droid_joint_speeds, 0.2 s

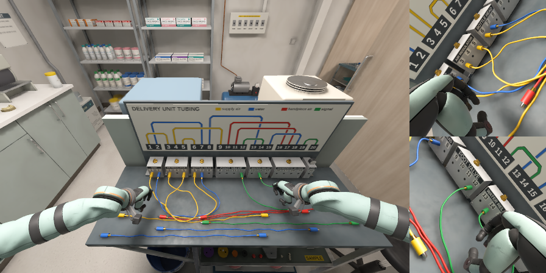R joints 23 75 -49 120 50 -52 65, 399 -293 71, -1 2 -100, 97 24 0, 7, tips 15 26 91, 15 53 91, 6 37 62. L joints 24 64 -50 127 48 -72 73, 377 225 70, -3 3 -100, -96 27 3, 7, tips 15 -26 90, 15 -53 91, 6 -36 62. Torso joints 360. Base. Head 0 38. Camera 93 0 641, 77 0 -64, 0 -100 0

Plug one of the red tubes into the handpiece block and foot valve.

[-0.46, 0.31, 0.30, 0.13, -0.31, -0.10, 0.75, 0.92, 0.000, 0.000, 0.000, 0.000, 0.000, 0.000, 0.000, 0.000, 0.000, -0.32, -0.10, 0.14, 0.30, -0.27, -0.60, 0.93, 0.91, 0.000, 0.000, 0.000, 0.000, 0.000, 0.000, 0.000, 0.000, 0.000, 0.000, 0.000, 0.000, 0.00, 0.00, 0.00]
